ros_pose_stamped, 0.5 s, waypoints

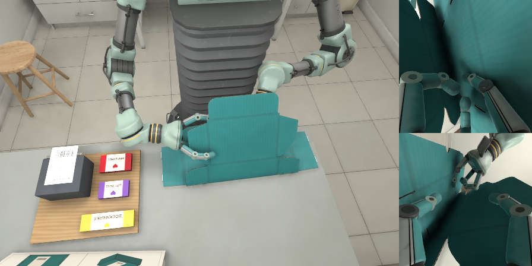R 413 -72 83, 11 98 -17, 33 12 94, 100, tips 0 -59 147, 50 29 147, -50 28 147. L 415 68 18, 75 -33 -57, -65 -27 -71, 9, tips 0 1 147, 16 -9 109, -16 -10 108. Base. Camera 708 -139 697, -46 5 -89, 10 100 1
right_pose: {position: {x: 0.4133, y: -0.0720, z: 0.0834}, orientation: {x: -0.164, y: -0.747, z: -0.641, w: 0.066}}
right_gripper: {position: 0.0996}
right_thumb: {thumb_x: 0.0000, thumb_y: -0.0585, thumb_z: 0.1469}
right_index: {index_x: 0.0501, index_y: 0.0286, index_z: 0.1470}
right_middle: {middle_x: -0.0500, middle_y: 0.0279, middle_z: 0.1466}
left_pose: {position: {x: 0.4153, y: 0.0684, z: 0.0177}, orientation: {x: -0.663, y: 0.588, z: -0.441, w: 0.142}}
left_gripper: {position: 0.0094}
left_thumb: {thumb_x: 0.0000, thumb_y: 0.0006, thumb_z: 0.1470}
left_index: {index_x: 0.0162, index_y: -0.0091, index_z: 0.1087}
left_middle: {middle_x: -0.0163, middle_y: -0.0096, middle_z: 0.1082}
base: {forward: 0.0000, left: 0.0000, turn_left: 0.000}

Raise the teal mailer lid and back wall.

right_pose: {position: {x: 0.4168, y: -0.0725, z: 0.0835}, orientation: {x: -0.162, y: -0.748, z: -0.641, w: 0.066}}
right_gripper: {position: 0.1000}
right_thumb: {thumb_x: 0.0000, thumb_y: -0.0584, thumb_z: 0.1469}
right_index: {index_x: 0.0501, index_y: 0.0285, index_z: 0.1467}
right_middle: {middle_x: -0.0508, middle_y: 0.0279, middle_z: 0.1466}
left_pose: {position: {x: 0.4143, y: 0.0680, z: 0.0061}, orientation: {x: -0.664, y: 0.591, z: -0.436, w: 0.142}}
left_gripper: {position: 0.0211}
left_thumb: {thumb_x: 0.0000, thumb_y: 0.0175, thumb_z: 0.1528}
left_index: {index_x: 0.0163, index_y: -0.0098, index_z: 0.1089}
left_middle: {middle_x: -0.0164, middle_y: -0.0096, middle_z: 0.1081}
